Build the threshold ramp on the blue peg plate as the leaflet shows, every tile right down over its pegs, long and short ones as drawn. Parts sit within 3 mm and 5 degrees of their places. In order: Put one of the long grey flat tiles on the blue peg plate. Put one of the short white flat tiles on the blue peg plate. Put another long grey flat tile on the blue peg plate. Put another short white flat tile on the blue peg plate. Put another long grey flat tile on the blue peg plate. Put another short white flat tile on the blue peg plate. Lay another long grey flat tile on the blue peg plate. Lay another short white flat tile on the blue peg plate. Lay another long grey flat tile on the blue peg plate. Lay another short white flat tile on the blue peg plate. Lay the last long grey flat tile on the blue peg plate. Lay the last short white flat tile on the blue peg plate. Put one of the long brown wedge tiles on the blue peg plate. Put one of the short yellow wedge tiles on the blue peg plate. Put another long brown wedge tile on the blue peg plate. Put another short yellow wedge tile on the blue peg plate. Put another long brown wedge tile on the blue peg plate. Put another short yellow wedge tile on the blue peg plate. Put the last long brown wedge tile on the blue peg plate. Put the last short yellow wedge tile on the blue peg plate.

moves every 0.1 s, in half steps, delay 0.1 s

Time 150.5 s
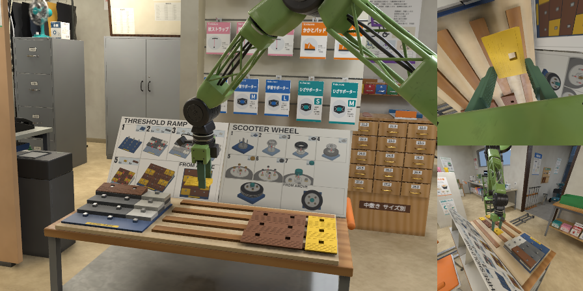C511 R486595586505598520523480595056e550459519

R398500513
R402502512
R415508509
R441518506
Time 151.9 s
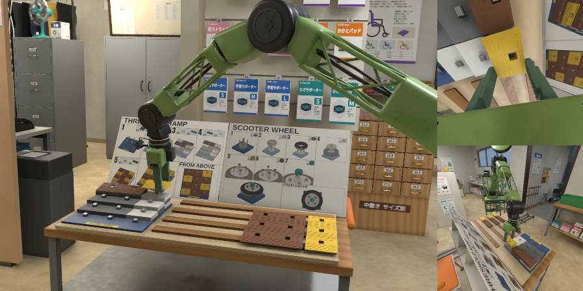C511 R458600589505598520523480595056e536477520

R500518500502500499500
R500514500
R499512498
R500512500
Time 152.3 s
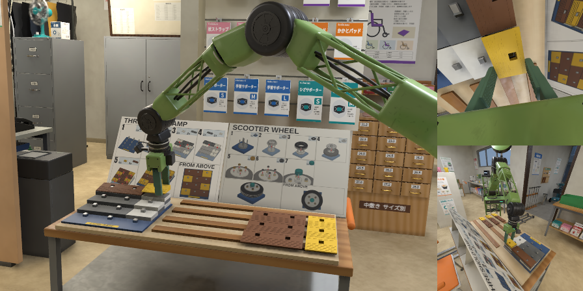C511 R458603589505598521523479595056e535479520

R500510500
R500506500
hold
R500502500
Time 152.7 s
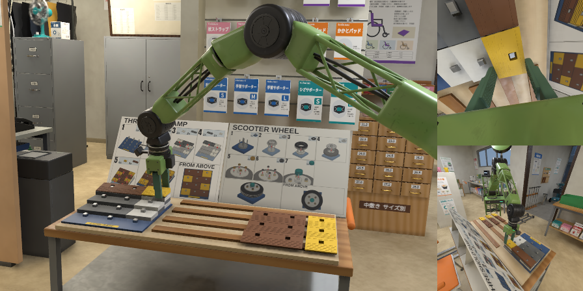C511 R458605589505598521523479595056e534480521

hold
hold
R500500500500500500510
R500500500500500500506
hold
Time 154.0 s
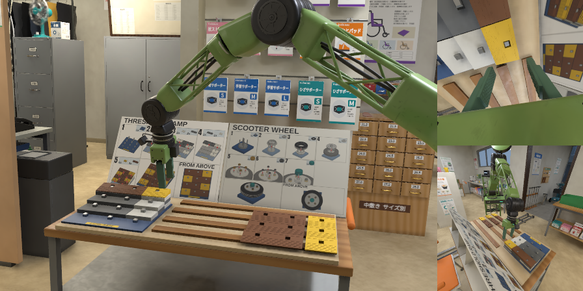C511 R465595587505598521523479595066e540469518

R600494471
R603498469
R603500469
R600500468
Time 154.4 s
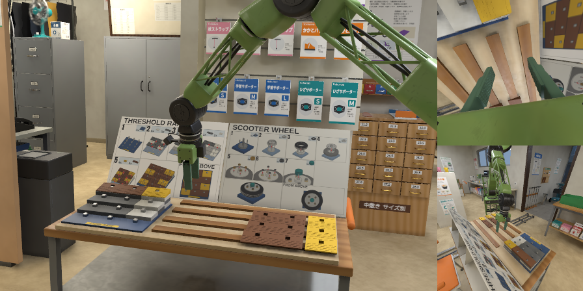C511 R488594580505598521523479595066e552454515

R601500470
R604500470
R603500469
R601500470
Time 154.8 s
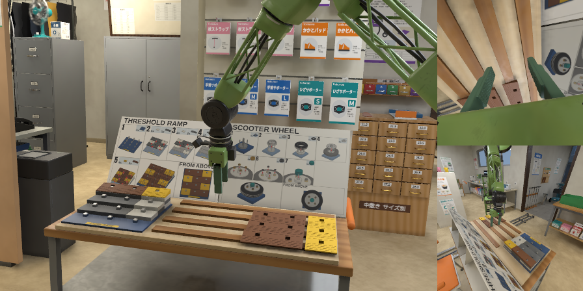C511 R510594573505598521523479595066e563442513

R601498470
R601500470
R601508470
R596518472
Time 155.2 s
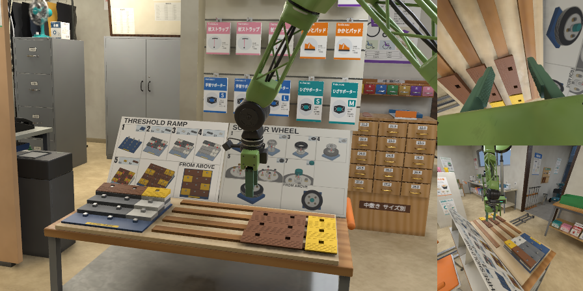C511 R533595566505598521523479595066e574434513

R582532475
R563544480
R538552487
R519548495
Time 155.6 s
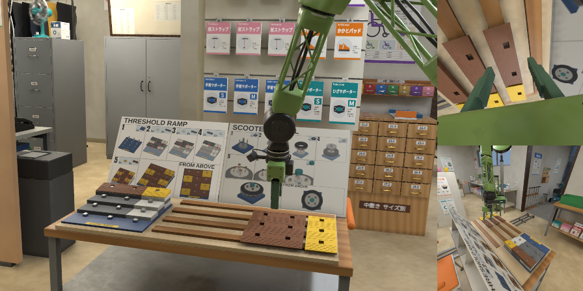C511 R547604562505598521523479595066e576435517

R506534498
R502518499
hold
hold
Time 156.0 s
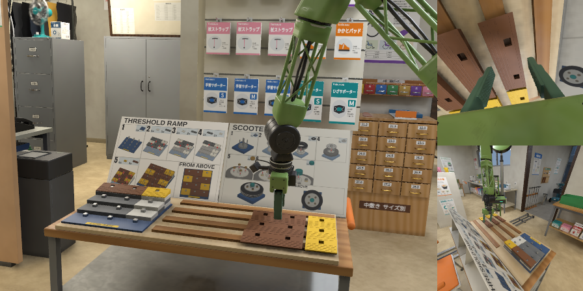C511 R548609562505598521523479595066e574439520

hold
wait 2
R500510500
R501520502
R500524500
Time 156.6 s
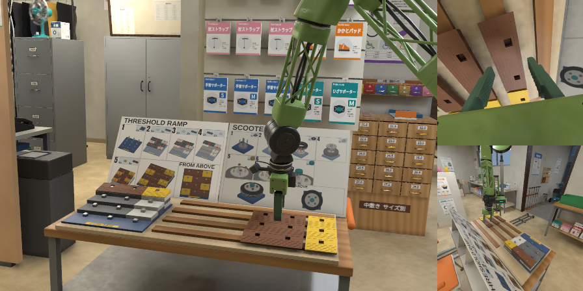C511 R548611562505598520523479595066e573440521

R500520500
R500514500
R500508500
R500502500
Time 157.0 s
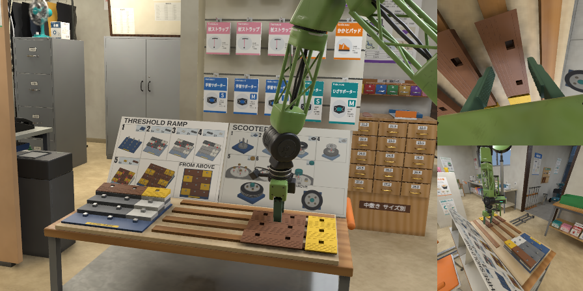C511 R548614562505598521523479595066e571443522

hold
R500500500500500500460
R500500500500500500460
R500500500500500500460
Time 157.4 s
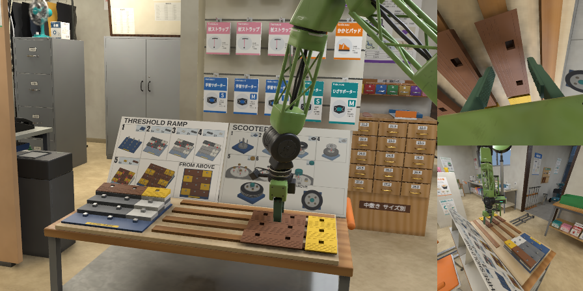C511 R548614562505598521523479595058e571443522

R500500500500500500460
R500500500500500500490
R500500500500500500490
R500496500500500500490
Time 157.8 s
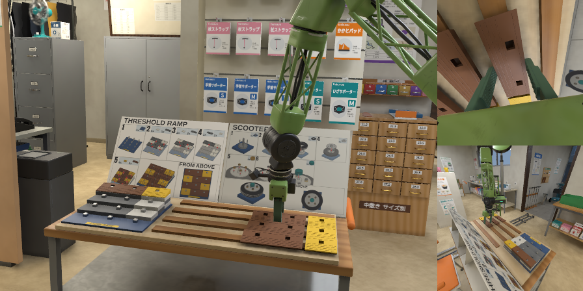C511 R548614562505598521523479595056e571443523

R500480500
R500460500
R488442502
R473434504
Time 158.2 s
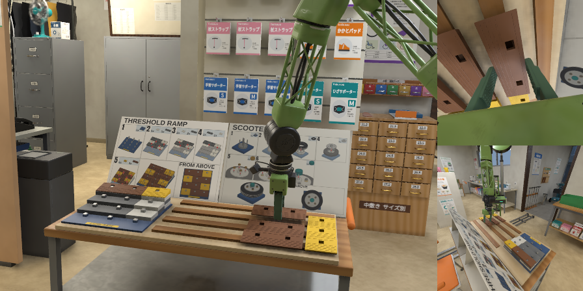C511 R547606562505598521523479595056e575437518

R447444507
R423460513
R404480515
R399490515
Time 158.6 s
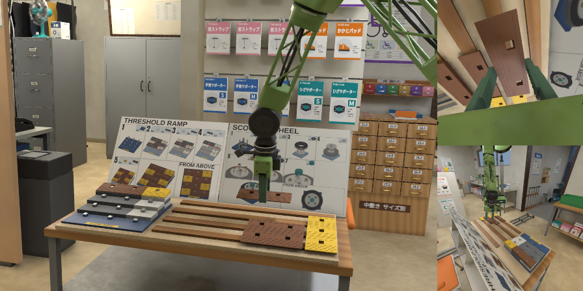C511 R531597564505598520523479595056e572435512

R394498515
R396498517
R394500515
R394500515
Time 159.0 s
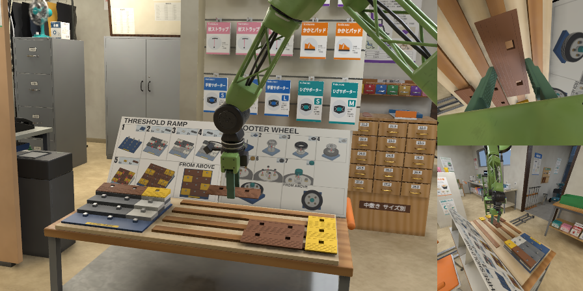C511 R508596568506598520523479595056e560443511

R394502515
R396500517
R396500517
R396500517
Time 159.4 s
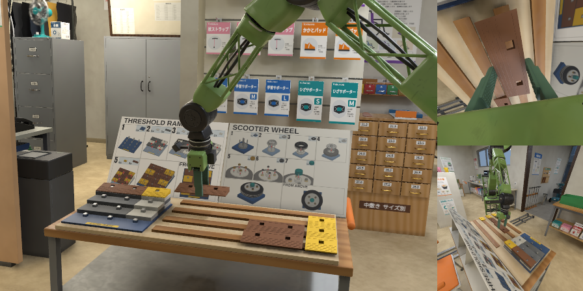C511 R485596571506598520523479595056e549454511

R396500517
R394500515
R394500515
R396502517
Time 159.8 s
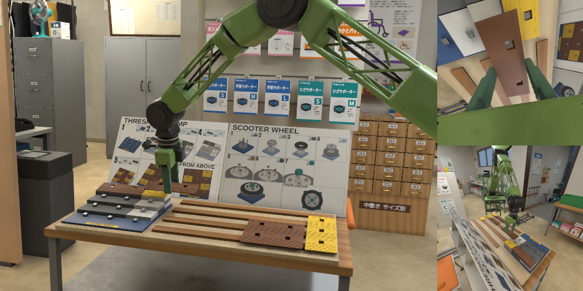C511 R461596575506598520523479595056e537468511

R399504515
R407508515
R433520510
R462530507
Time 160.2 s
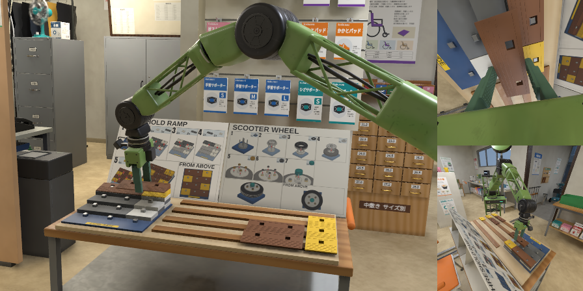C511 R442599578506598520523479595056e527484512

R484524503
R496516501
hold
hold
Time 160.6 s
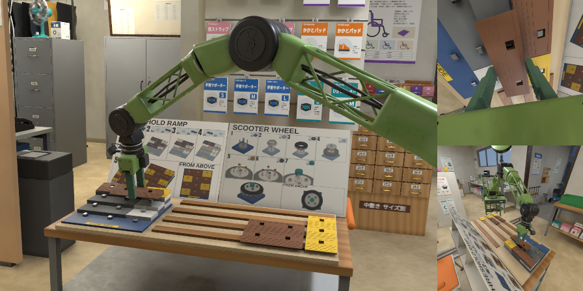C511 R439603578505598521523479595056e525488513

hold
hold
hold
R500508500
R500516500
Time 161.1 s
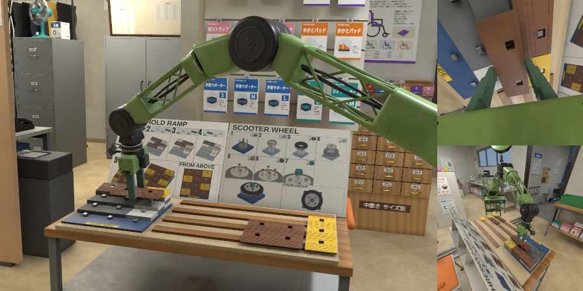C511 R439603578505598521523479595056e525488513

R500518500
R503512500
R501510502
R501510502
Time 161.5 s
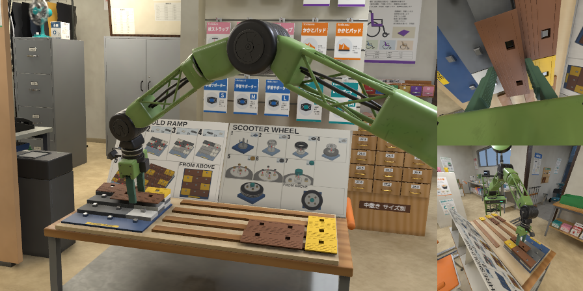C511 R440607579505598521523479595056e524490514

hold
R500502500
hold
hold
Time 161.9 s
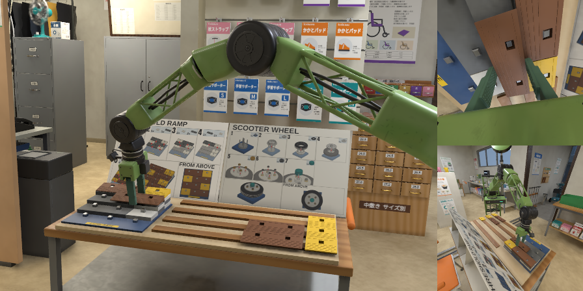C511 R440608579505598520523479595056e524490514

R500498500500500503510
R500500500500500503505
R500500500500500500500
hold
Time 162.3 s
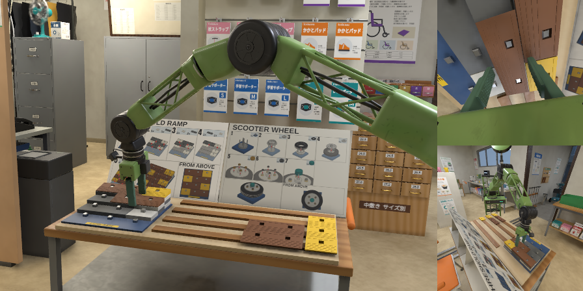C511 R440607579504598521523479595067e524490514

hold
hold
R500496500
R500480500
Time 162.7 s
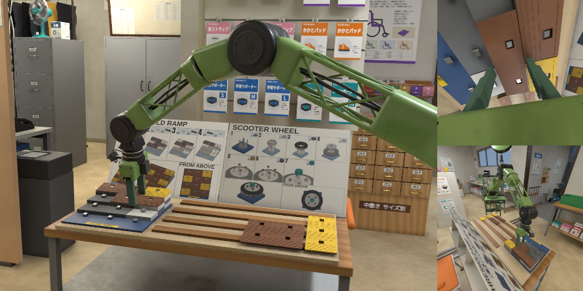C511 R440607579504598520523479595062e524490514

R503462500
R516450497
R532450495500500500504
R562466488
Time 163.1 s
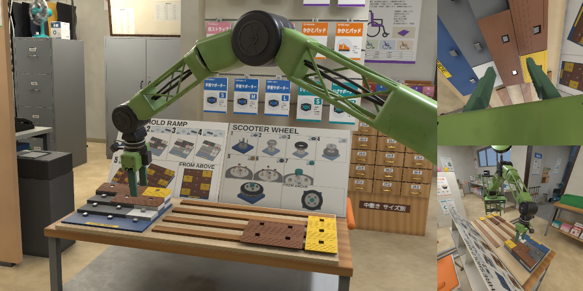C511 R443598578504598521523479595063e528481512

R590486484
R604494483
R606498482
R606500482
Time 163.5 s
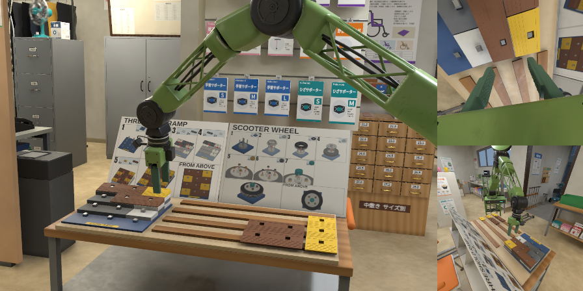C511 R465596574504598521523479595066e540464511

R606500482
R609500482
R609500482
R606500482
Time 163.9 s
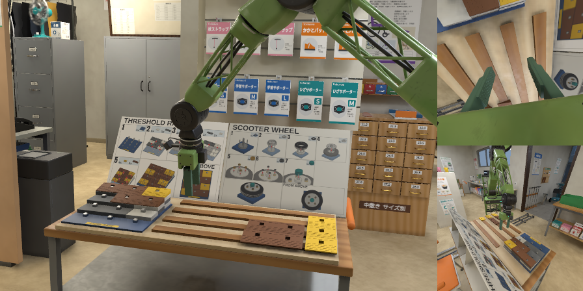C511 R489596570504598521523479595066e552451510

R606500482
R607498483
R606500482
R606500482
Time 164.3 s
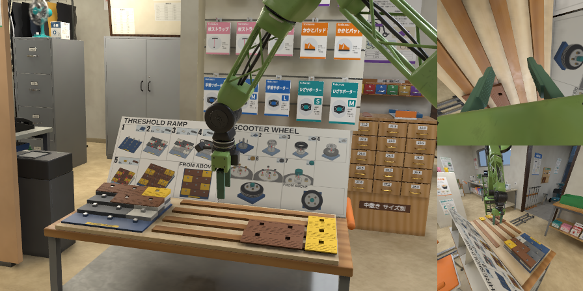C511 R513596566504598521523479595066e563440510

R606500482
R609500482
R609500482
R606500482
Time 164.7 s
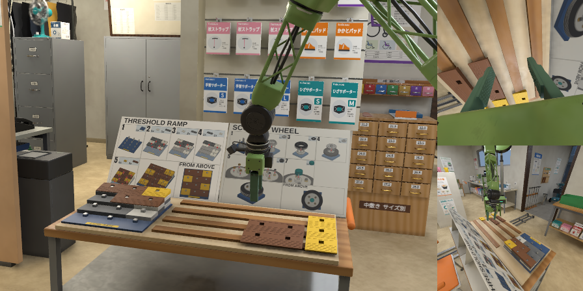C511 R537596562504598521523479595066e575433511

R606500482
R606500482
R606500482
R597504484
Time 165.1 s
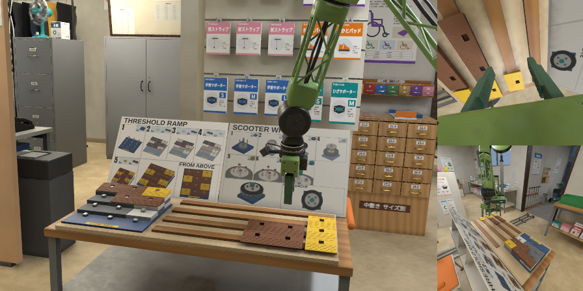C511 R560596558504598521523479595066e587427513

R586508485
R572510488
R552514491
R536520494
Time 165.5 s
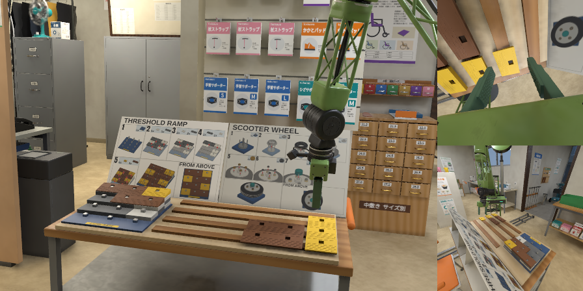C511 R576598555504598521523479595066e594425517

R533524494
R533522494
R525528496
R516536497
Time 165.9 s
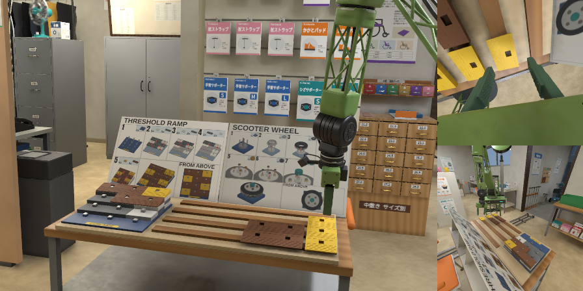C511 R583603554504598521523479595066e594428522

R510536500
R504524499
R502512499
R499504498
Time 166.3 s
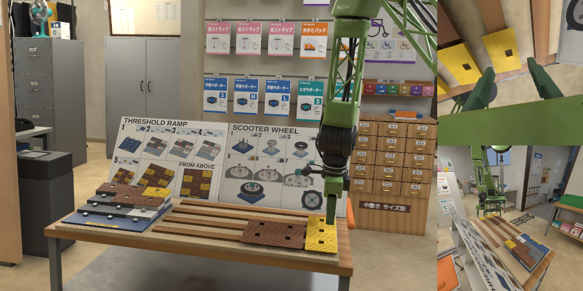C511 R584609554504598520523479595066e592433527

hold
R500500500
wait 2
R500510500
R499518498499498498500
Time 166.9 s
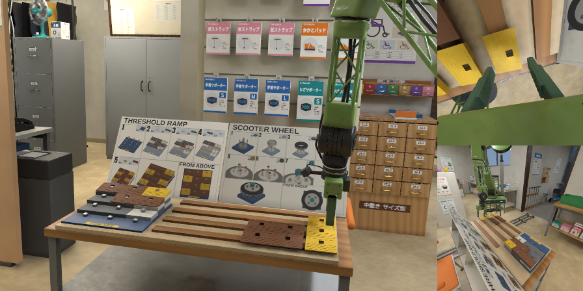C511 R584609554504598521523479595066e591434527

R499522498
R500520500
R500514500
R500506500
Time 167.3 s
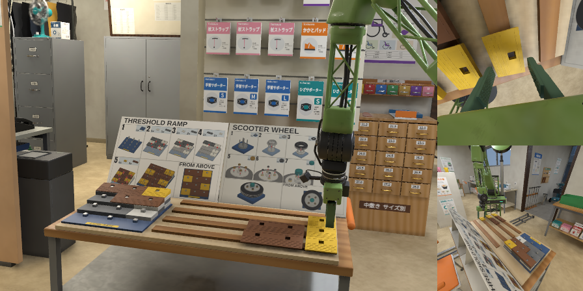C511 R584614554505598520522479595066e589437530

hold
hold
R500500500500500500460
R500500500500500500460
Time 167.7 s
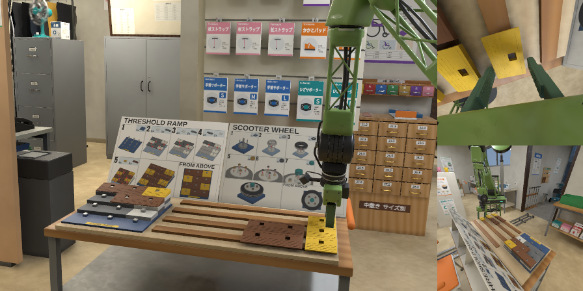C511 R584614554505598520522479595062e589437530

R500500500500500500460
R500500500500500500490
R500500500500500500490
R500500500500500500490
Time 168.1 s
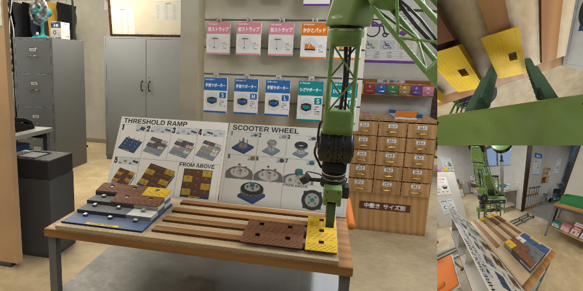C511 R584614554505598520522479595056e589437530

R500498500
R500480500
R499464498
R493458501
R487464503
